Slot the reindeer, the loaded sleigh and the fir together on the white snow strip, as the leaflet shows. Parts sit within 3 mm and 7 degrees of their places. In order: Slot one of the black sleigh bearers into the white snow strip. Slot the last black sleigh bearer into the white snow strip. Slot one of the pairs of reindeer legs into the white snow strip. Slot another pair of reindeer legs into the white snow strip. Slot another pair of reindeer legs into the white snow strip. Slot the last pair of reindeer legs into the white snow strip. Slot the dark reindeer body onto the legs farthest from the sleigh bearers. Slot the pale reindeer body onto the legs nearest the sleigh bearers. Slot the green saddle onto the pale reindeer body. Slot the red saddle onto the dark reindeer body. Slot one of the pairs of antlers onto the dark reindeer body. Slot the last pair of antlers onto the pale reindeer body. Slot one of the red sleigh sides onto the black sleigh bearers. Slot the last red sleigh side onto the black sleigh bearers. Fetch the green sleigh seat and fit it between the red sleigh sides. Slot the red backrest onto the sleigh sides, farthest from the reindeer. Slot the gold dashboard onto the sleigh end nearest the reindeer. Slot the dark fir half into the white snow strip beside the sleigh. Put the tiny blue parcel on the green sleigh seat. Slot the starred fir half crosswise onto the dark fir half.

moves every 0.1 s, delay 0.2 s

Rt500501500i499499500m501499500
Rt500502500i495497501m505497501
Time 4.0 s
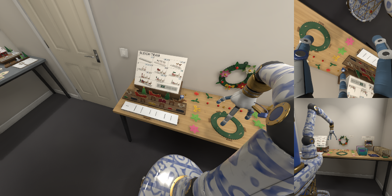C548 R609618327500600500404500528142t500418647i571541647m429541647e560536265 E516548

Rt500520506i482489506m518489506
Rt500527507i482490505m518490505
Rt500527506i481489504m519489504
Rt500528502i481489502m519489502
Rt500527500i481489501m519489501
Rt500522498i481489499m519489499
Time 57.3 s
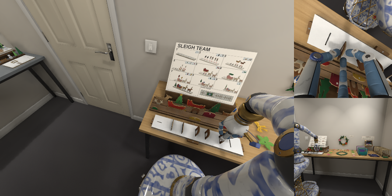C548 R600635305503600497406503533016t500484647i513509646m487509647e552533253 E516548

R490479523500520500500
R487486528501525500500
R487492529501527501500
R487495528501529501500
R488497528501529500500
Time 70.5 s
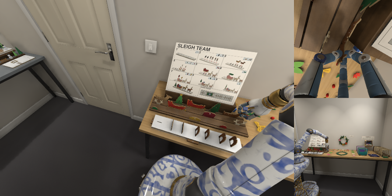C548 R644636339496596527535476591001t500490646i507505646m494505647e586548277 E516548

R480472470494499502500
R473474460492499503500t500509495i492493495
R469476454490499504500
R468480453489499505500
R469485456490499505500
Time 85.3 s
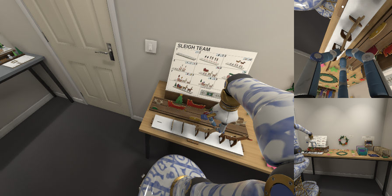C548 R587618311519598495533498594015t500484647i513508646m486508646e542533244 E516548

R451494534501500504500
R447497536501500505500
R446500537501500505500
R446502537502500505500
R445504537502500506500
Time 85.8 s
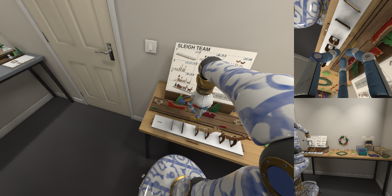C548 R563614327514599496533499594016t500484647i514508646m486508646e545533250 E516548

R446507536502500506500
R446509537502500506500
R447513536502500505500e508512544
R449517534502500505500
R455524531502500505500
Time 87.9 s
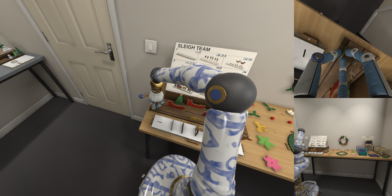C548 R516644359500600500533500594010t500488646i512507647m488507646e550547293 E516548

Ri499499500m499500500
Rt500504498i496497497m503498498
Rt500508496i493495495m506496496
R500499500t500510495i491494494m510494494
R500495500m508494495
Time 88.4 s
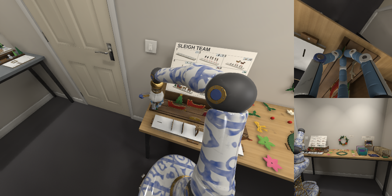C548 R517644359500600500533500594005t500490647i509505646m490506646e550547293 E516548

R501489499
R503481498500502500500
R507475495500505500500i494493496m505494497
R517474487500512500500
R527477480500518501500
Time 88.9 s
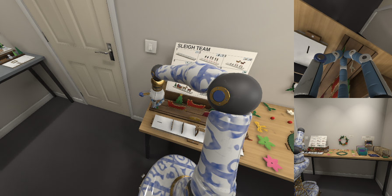C548 R517638358500600500535500594002t500491646i507505645m493505645e550546291 E516548

R534480475500522501500
R536483473499525500500
R536486473499527500500
R534488474499528501500
R534489475499528501500t500509495m504493496
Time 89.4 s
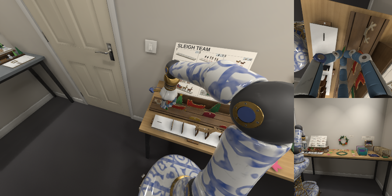C548 R532628347499600500566501575002t500491646i507505645m493505645e551538274 E516548

R533490476499528501500
R533491476499528500500
R533492475499528500500t500508496i492494495m507495496
R534492475499528500500
R535493475499527501500
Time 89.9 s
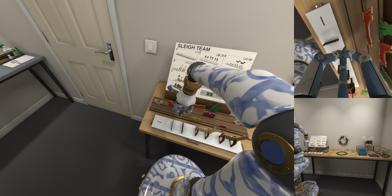C548 R550622334497600501594502533002t500491646i507505645m493505645e548534258 E516548

R535494474499526501500
R535495474499524500500
R533497476499521500500
R531499478499518500500
R526503481499514500500
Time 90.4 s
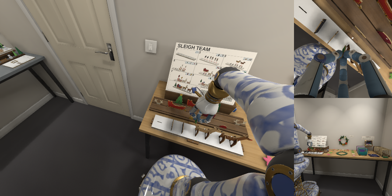C548 R568619320496600502599504486001t500491646i507505645m493505645e544533247 E516548

R520505486499510499500
R511507492
R504508497499502500500
hold
R500502500
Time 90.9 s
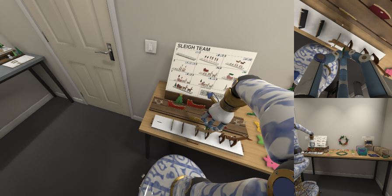C548 R578621313496600502594505468001t500491646i507505645m493505645e543533244 E516548

R500500500
hold
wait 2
R500502500502500500500
R500504500503501500500
R499505500
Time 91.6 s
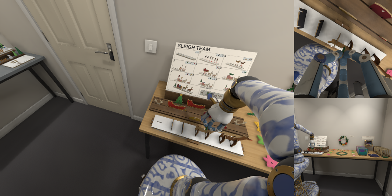C548 R578622313496600502594505467001t500491646i507505645m493505645e543533245 E516548

R499506501
R500507500500500501500
R500506500
R500506500
R500506500
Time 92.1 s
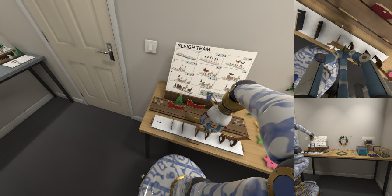C548 R578625313495600504594506466001t500491646i507505645m493505645e543533245 E516548

R500506500
R500505500
R500504500
hold
hold
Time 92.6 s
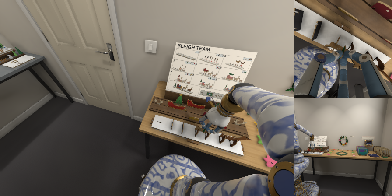C548 R578628313495600504594506466001t500491646i506505645m494505645e544533246 E516548

R500499500
R500494499
R500489500m506493495
R500486500
R500490500500499498500
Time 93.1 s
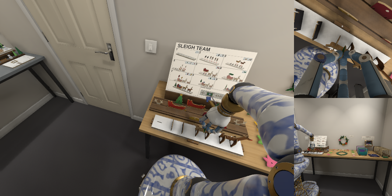C548 R578627313495600504594506466001t500491646i506505645m493505645e544533245 E516548

R500496500500499497500m506495496
hold
hold
hold
R500502500500500502500
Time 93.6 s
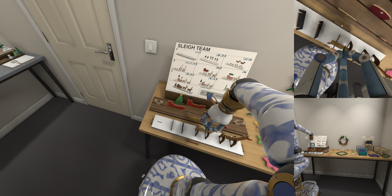C548 R578623313498600504594504467001t500491646i506505645m494505645e542533243 E516548

R501504500500500504500
R501505500
R500506500
R500506500
R500506500
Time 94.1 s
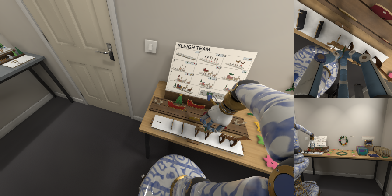C548 R578625313494600504594507467001t500491646i506505645m494505645e544533245 E516548

R500506500
R500506500
R500505500
R500504500
hold
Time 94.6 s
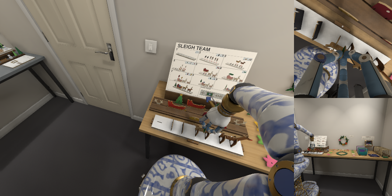C548 R578628313494600504594507467001t500491646i506505645m494505645e544533246 E516548

hold
R501504500t500506497i494496496m505496497
Rt500502499i498498499m502499499
Rt500499500i501500500m499500500
Rt500499500i501500500m499500500
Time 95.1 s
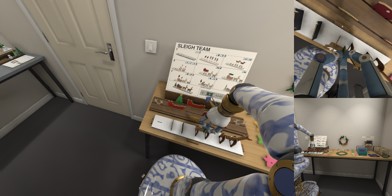C548 R578628313494600504594507467001t500491646i506506645m494506645e545533246 E516548

R500499499t500498500i502501500m498500500
Rt500498500i502501500m498501500
R500499500t500497500i503501500m497501500
R500498500
R500495500t500498500i503501501m498501501
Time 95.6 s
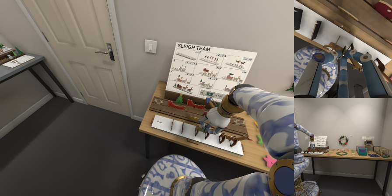C548 R578629313494600504594507467007t500488646i509507645m491507645e545533246 E516548

R500490500500499500500t500498500i503501501m497501501
R501482500500496500500
R502474501500492500500i502500500m497500501
R506467502500486500500i502500500
R512462504500480499500
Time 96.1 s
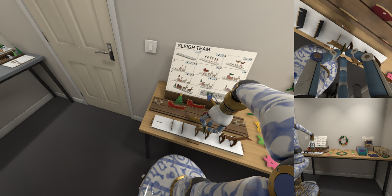C548 R579623313494600504595507471014t500485646i512508646m488508646e544533245 E516548

R520464506500476499500
R526469509500474499500
R532479511500473499500
R536489512500473498500
R537501512500472498500
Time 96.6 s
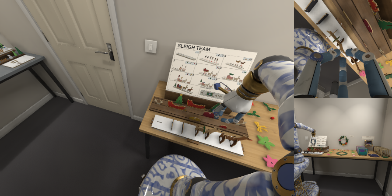C548 R588605316494600503599505510015t500484646i514508646m487508646e546533246 E516548

R535511512500472498500
R532520510500472498500
R527526509501472498500
R522531507501473498500
R519536506501473498500
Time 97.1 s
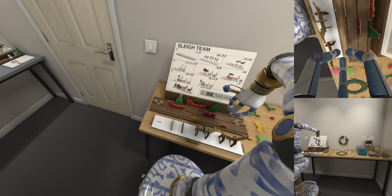C548 R606610322496600500582503557015t500484646i514508646m487508646e556534258 E516548

R515539504500474498500
R511540503500475498500
R507539502501479499500e515506508
R504536502501483499500
R502530500501488499500
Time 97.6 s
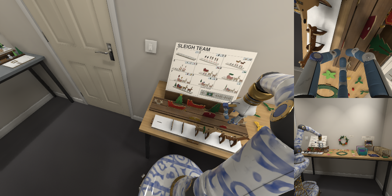C548 R614629324499600499547501588015t500484646i514508646m486508646e564537267 E516548

R500525500500492499500
R500518500
R500511500
R500505500
hold
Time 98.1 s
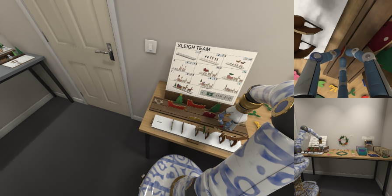C548 R615643324500600499533501594015t500484646i514508646m486508646e570540271 E516548

hold
hold
R500500500t500504500i496498500m504498500
hold
R501501500t500505500m504498500
Rt500505500i496498500m504498500
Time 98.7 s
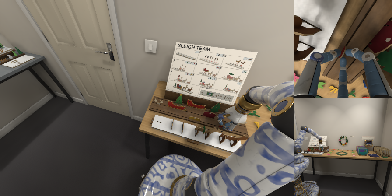C548 R615644324500600500533500594012t500486646i512507646m488507647e570540271 E516548

R500500500i496498500m504498500
Rt500499500i496497500m499500500
Ri495497500
R500499500i495496499m499500499
R500495500t500506498i497497498m505497498
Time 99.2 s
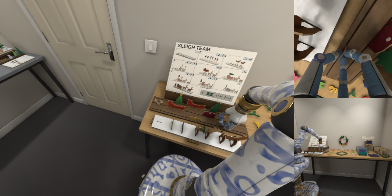C548 R615644325500600500533500594006t500489647i508506647m491506647e570540271 E516548

R500489500500501500500t500510496i494496495m510494495
R499482498500505500500t500512495i491494493m513493494
R499477496500511500500t500510495i491493493m510493494
R498477492500519501500
R496481488500526501500
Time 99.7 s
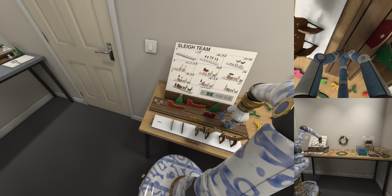C548 R615638324500600500538500593001t500490647i506505646m494505646e568539269 E516548

R495484486500529501500
R496486487499530501500
R496488488499529501500
R496489488499530501500
R496489487500530501500
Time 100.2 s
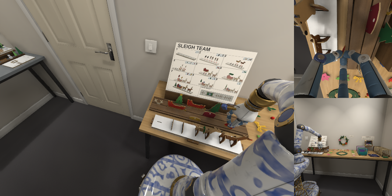C548 R613629318498600500576501565001t500490646i506505646m494505646e563536264 E516548

R497490487500529501500i492492494m508492495
R496490487499529501500
R495489487499530501500
R495490485499530501500
R495491484500528501500
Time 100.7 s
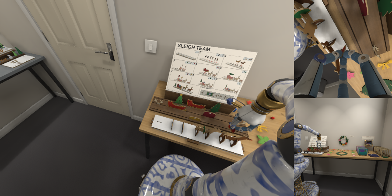C548 R610624311497600501599503516001t500490647i506504646m494505646e558534258 E516548

R495493483500526501500
R495497483499523501500
R497502489499515500500
R499506496499506500500
Rm508491494
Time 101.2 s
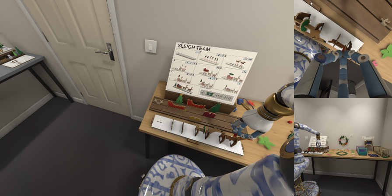C548 R608620303496600502595504470001t500490647i506504646m494505646e552533251 E516548

R500502500500500500500
hold
hold
R500502500501500502500
R500504500
